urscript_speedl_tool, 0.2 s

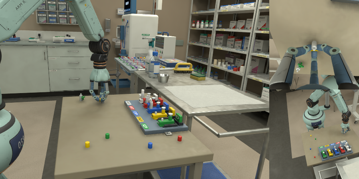R -154 347 1020, 0 100 -1, -17 -1 -98, 9, tips 0 -14 146, 12 7 146, -8 5 146. Base. Camera 374, 1 28 96, 100 -4 0

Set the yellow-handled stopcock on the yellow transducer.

speedl(in_tool([0.011, 0.007, -0.080, 0.00, 0.00, 0.00]), a=5)
rq_move(255)
set_thumb([0.000, 0.000, 0.000])
set_index([0.000, 0.000, 0.000])
set_middle([0.000, 0.000, 0.000])
set_base([0.000, 0.000, 0.00])
